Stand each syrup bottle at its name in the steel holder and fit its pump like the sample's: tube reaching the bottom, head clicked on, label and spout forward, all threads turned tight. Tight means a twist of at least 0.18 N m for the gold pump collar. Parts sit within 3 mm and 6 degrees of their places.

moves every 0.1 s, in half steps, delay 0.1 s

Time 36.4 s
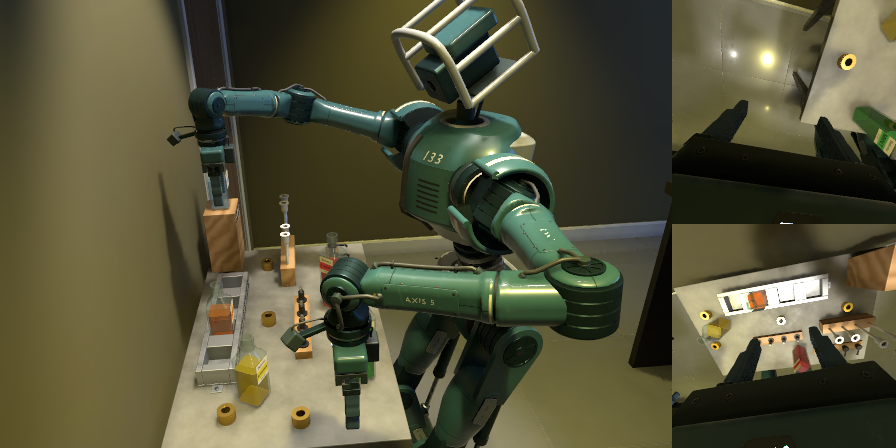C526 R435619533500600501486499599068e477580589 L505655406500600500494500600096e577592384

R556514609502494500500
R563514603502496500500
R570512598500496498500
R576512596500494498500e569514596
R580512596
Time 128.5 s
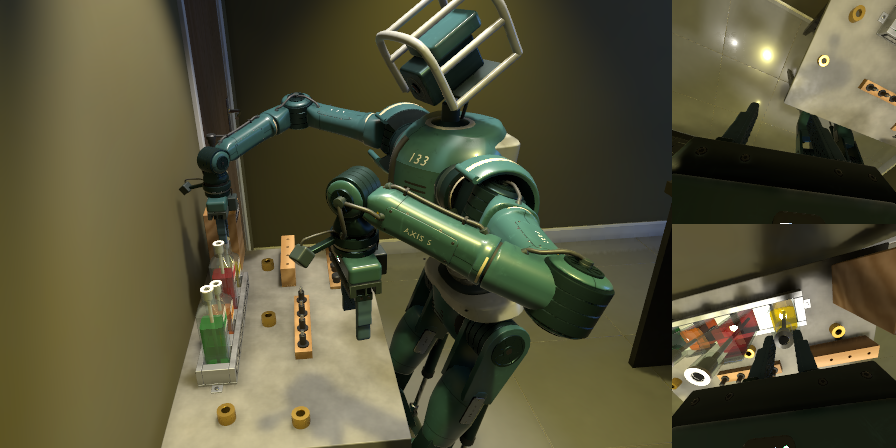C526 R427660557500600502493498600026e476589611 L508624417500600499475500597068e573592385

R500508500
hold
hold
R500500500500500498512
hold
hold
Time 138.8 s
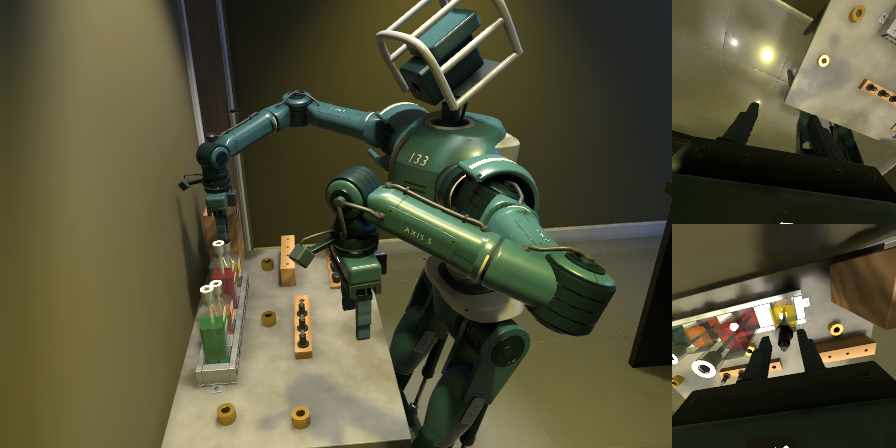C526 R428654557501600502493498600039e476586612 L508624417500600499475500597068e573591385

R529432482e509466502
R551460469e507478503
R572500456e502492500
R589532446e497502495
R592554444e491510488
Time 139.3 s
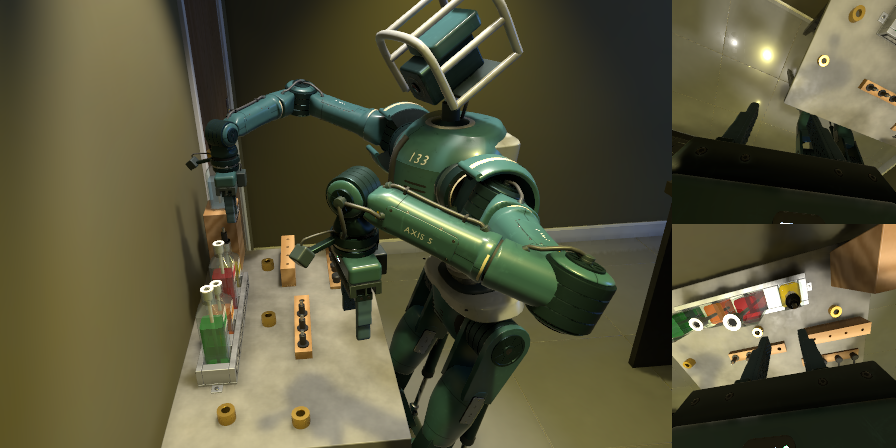C526 R438643550500600502493498600039e478581612 L508624417500600499475500597068e573591385

R590566444e485514479
R589572446e479520470
R589574446e475524460
R587578447e473526451
R580580452e473532442
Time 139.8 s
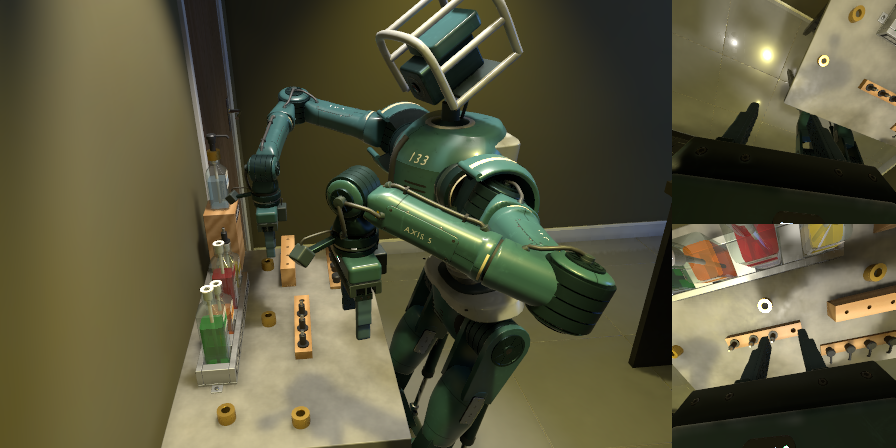C526 R463660535500600502493498600039e473585605 L508624417500600499475500597068e573591385

R562580462e477538450
R542576475e483540461
R520558488
R505536497
R500516500
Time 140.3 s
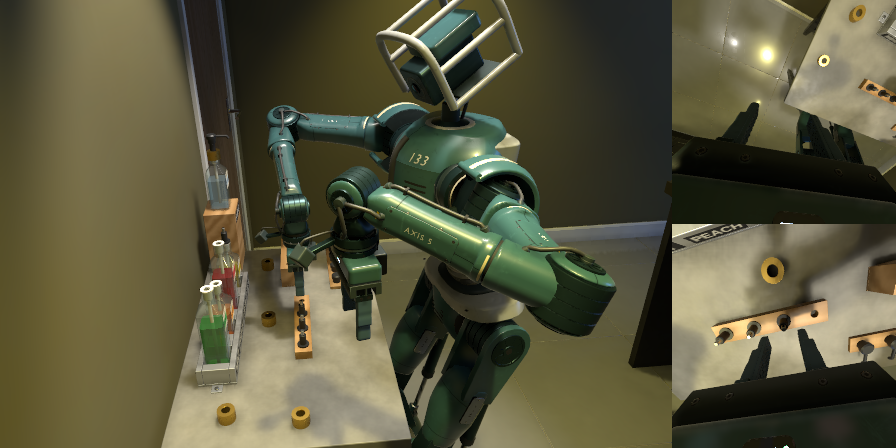C526 R477680526500600502493498600039e468595593 L508624417500600499475500597068e573591385

hold
hold
hold
hold
R500514502
R500530502
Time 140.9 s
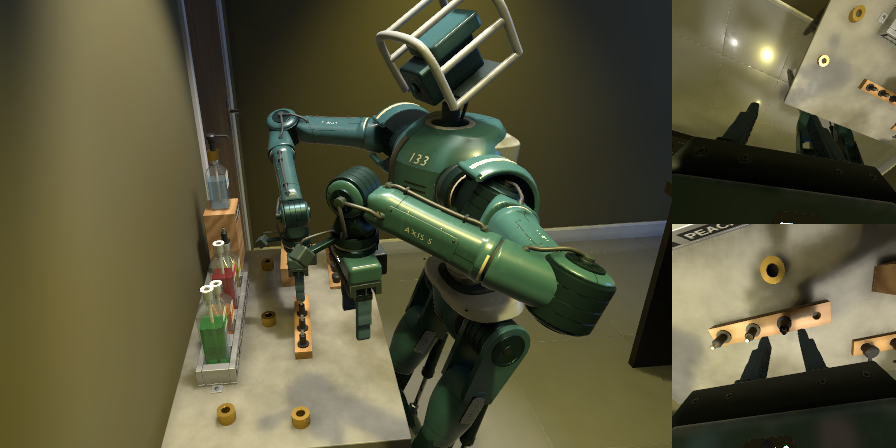C526 R477684526500600502492498600039e467597592 L508624417500600499475500597068e573591385

R500546500
R500554500
R500546500
R500530500
R500514500
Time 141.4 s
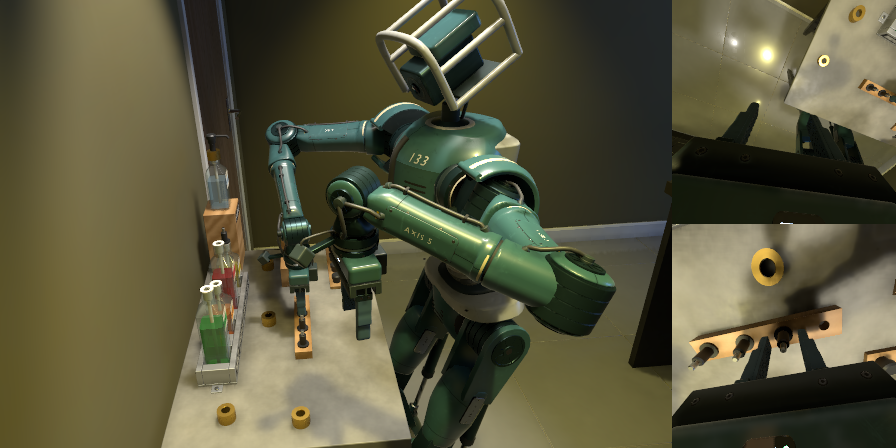C526 R477695526500600502492498600039e467603590 L508624417500600499475500597068e573591385

hold
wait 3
R500498500
hold
hold
hold
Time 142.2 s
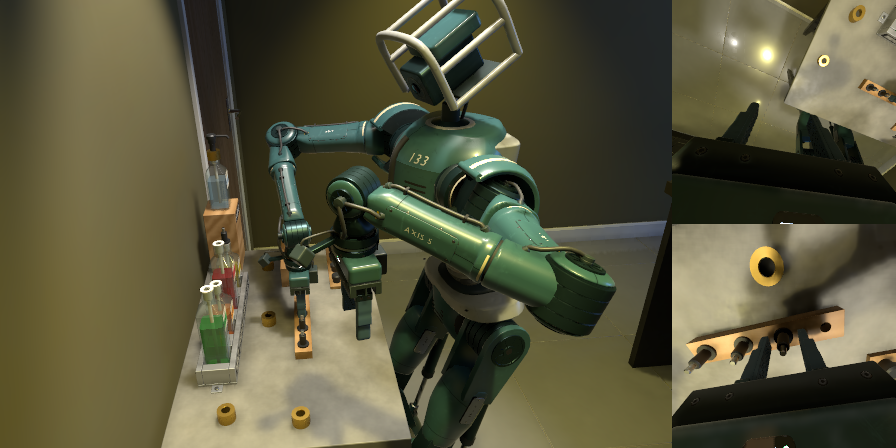C526 R477696526500600502492498600039e467604590 L508624417500600499475500597068e573591385

R500500498500500500462
Re499496494
R500500500
hold
hold
hold
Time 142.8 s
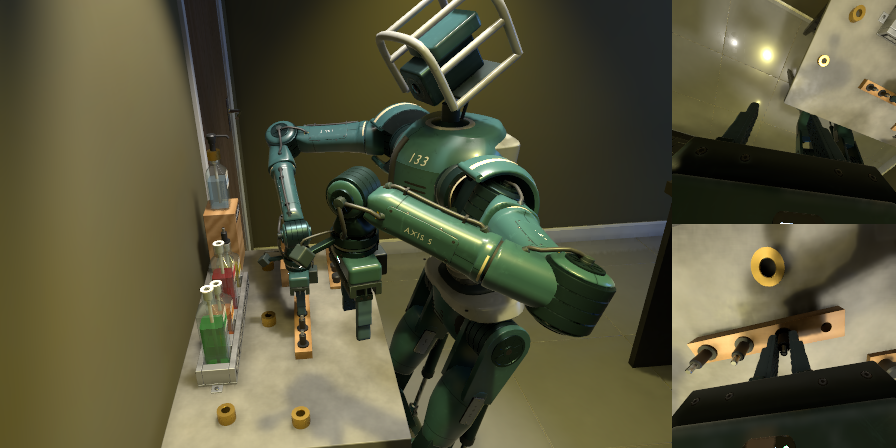C526 R477695526500600502492498600016e467604590 L508624417500600499475500597068e573591385

hold
hold
R500488500
R500476500
R498460500
R494446501
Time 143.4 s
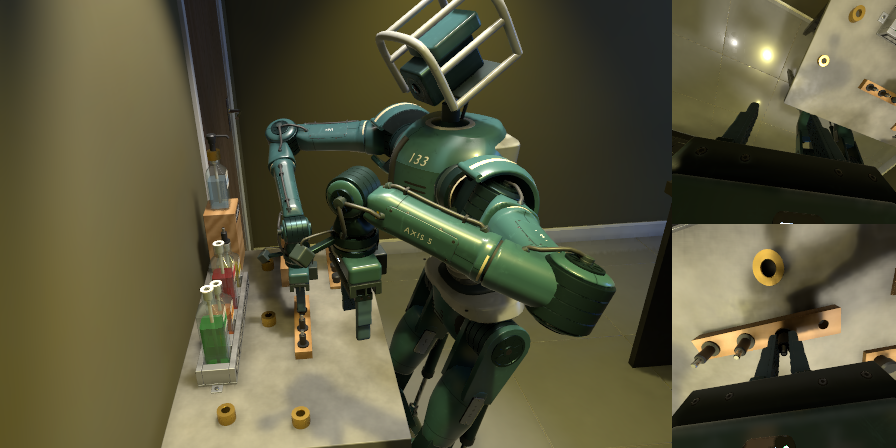C526 R477692526500600502492498600015e467602590 L508624417500600499475500597068e573591385

R478426503e505454515
R458410505e509440523
R438402507
R424400508
R416402510
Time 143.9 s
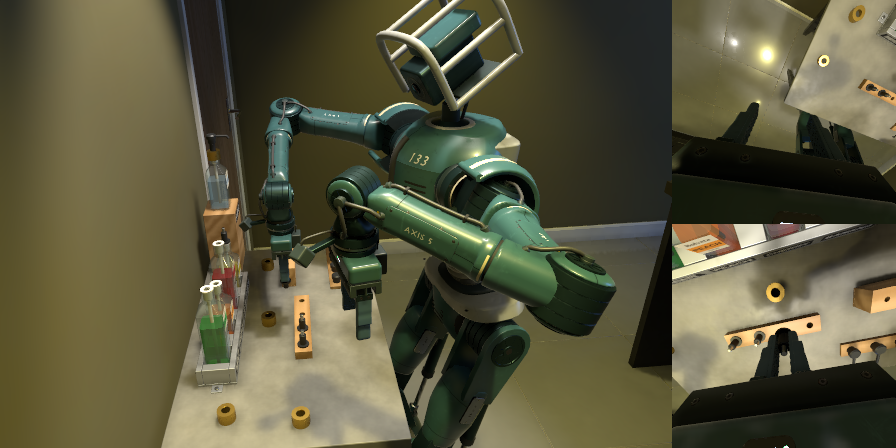C526 R466669527500600501492499600015e469589596 L508624417500600499475500597068e573591385

R412402510
R412402510
R414404510e507462492
R414408510
R418416509
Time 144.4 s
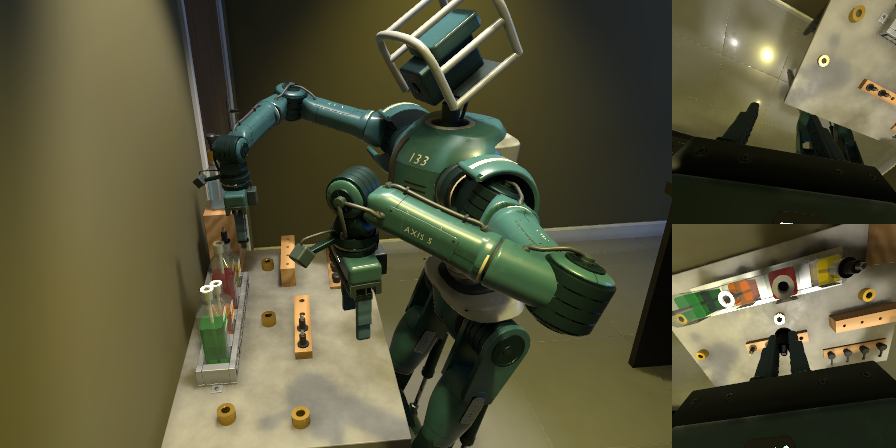C526 R442642531501600502493498600015e472580599 L508624417500600499475500597068e573591385

R434450508
R452488506
R472516504
R490526502
R500518500
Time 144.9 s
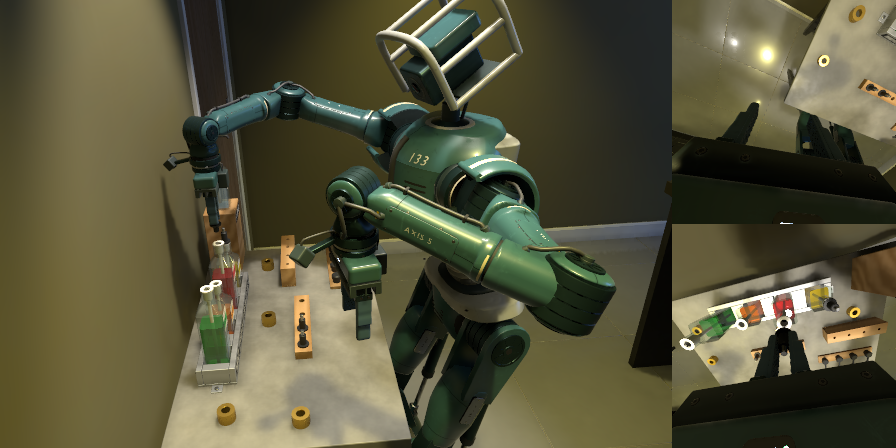C526 R429635533501600502493498600015e471578593 L508624417500600499475500597068e573591385

hold
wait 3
R500502500
R500506500
R500510500
R500512500
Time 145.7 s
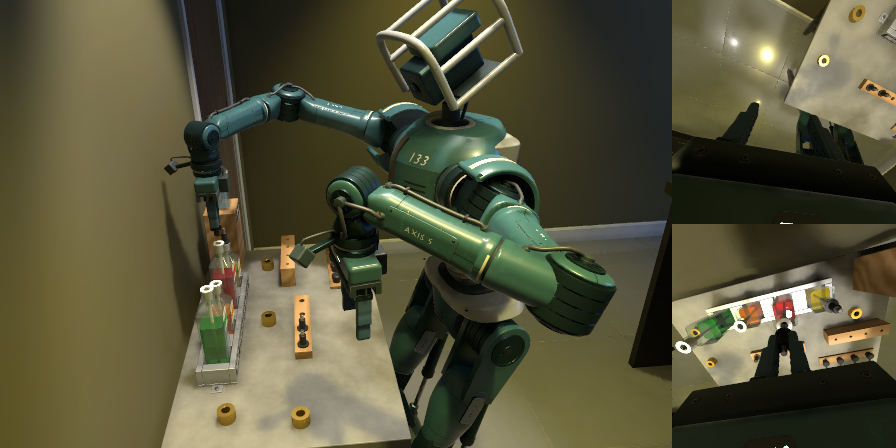C526 R429637532500600502493498600015e470579594 L508624417500600499475500597068e573591385

R500510500500498500500
R500510500
R500510500
R500510500
R500510500e500498498
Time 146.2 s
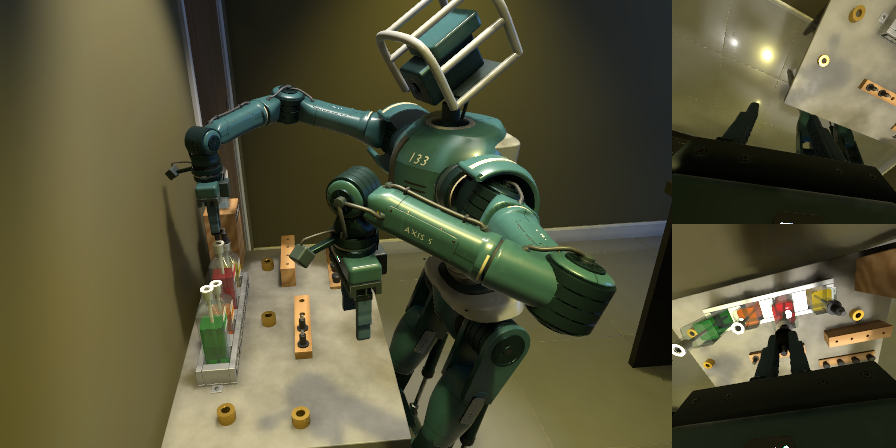C526 R429640533500600502492498600015e470580594 L508624417500600499475500597068e573591385

R500510500
R500508500
R500510500
R500512500
R500512500
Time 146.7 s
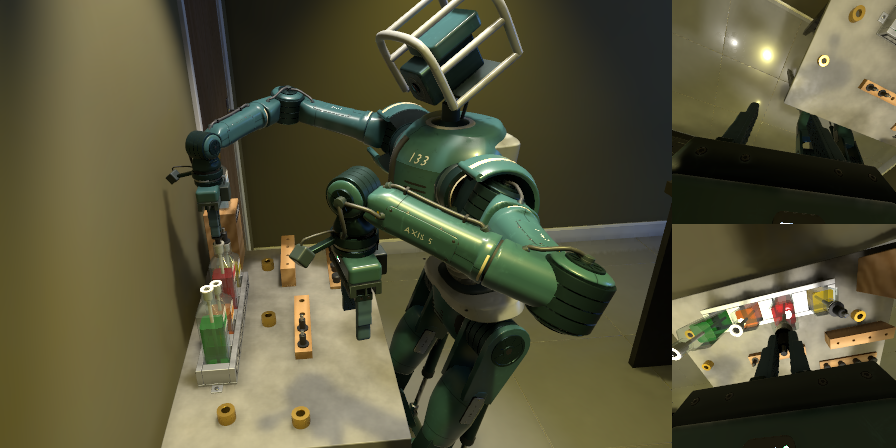C526 R429643533500600502492498600015e470581594 L508624417500600499475500597068e573591385

R500510500
R500508500
R500510500
R500510500
R500508500
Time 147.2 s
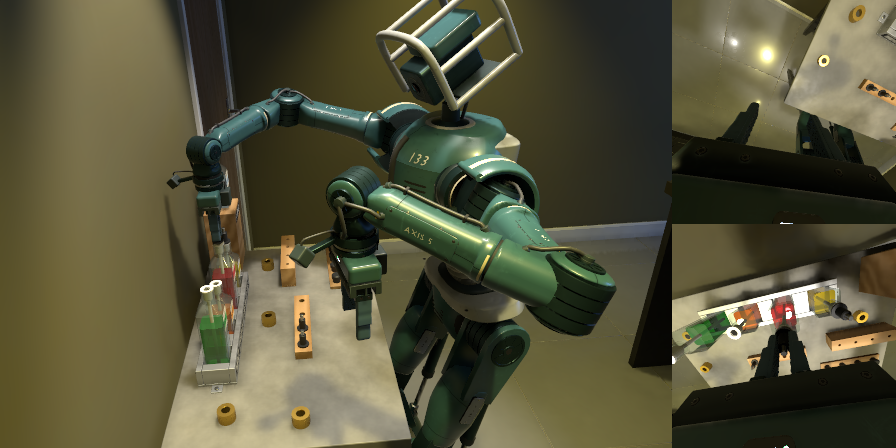C526 R429646533501600502492498600015e470582594 L508624417500600499475500597068e573591385

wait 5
R500502500
hold
hold
R500502500500500498514
hold
